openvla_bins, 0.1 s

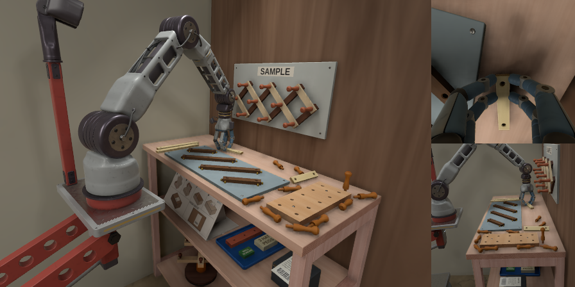R 41 18 1224, -1 96 29, 62 -22 75, 18, tips 18 -17 146, 18 17 145, -18 17 145, -18 -17 146. Base. Camera 371, 2 -96 -28

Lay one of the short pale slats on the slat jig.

125 125 125 128 134 130 6 128 128 128 128 128 128 128 128 128 128 128 128 128 128 128
